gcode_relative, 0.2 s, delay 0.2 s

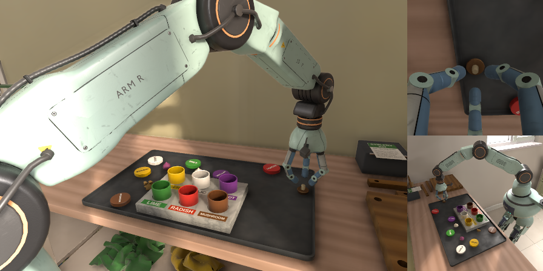R 547 -301 896, 1 -1 -100, 54 84 0, 31, tips 0 -23 147, 21 12 146, -21 12 146. Base. Camera -128 -295 1267, 86 37 -35, 38 -92 -5

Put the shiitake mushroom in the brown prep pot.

G91 G1 X-0.8 Y0.3 Z-3.0 A0.0 B0.0 C0.2 S31.2
